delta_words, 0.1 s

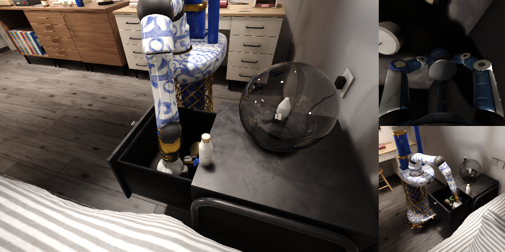R -97 630 365, -7 98 -21, -32 -22 -92, 51, tips 0 -33 146, 29 16 146, -30 18 147. Camera 668, -3 66 75, 100 5 0

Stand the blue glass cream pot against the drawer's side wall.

R down 1 tipaway 0 close 15t500507498i492496498m508495498
